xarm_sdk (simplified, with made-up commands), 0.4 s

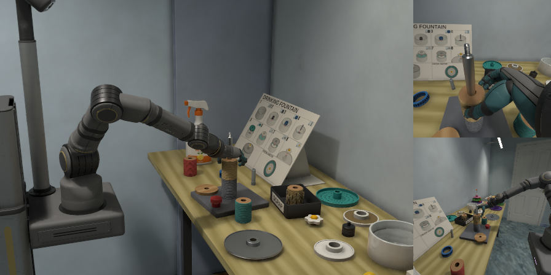R 562 -21 157, 25 64 -73, 94 -35 0, 56, tips 13 0 105, 19 68 105, 4 69 105. Base. Camera -48 -1522 722, 31 91 -28, 94 -33 0
arm.set_servo_cartesian([562.2, -20.8, 157.1, 179.8, -43.4, 69.4])
arm.set_gripper_position(593)
arm.move_thumb(13.3, -0.1, 104.5)
arm.move_index(18.8, 68.4, 105.4)
arm.move_middle(3.5, 69.1, 105.5)
base.move(0.0, 0.0, 0.0)

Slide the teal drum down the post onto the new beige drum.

arm.set_servo_cartesian([547.9, -74.7, 189.7, 179.4, -30.6, 70.1])
arm.set_gripper_position(850)
arm.move_thumb(12.8, -23.6, 96.8)
arm.move_index(17.7, 97.9, 99.3)
arm.move_middle(3.5, 98.4, 100.8)
base.move(0.1, 0.0, 0.0)
